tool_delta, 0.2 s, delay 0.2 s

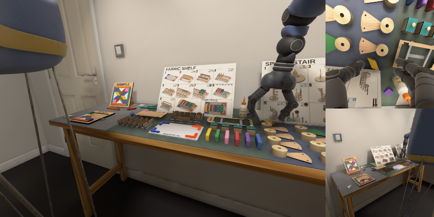R 427 204 583, -10 99 11, -94 -13 32, 81, tips 0 -52 176, 15 51 178, -15 51 178. Camera 254, -1 26 97, 100 5 0

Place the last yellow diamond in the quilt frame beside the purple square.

R498499501501502499467t500518483i500482482m500482482
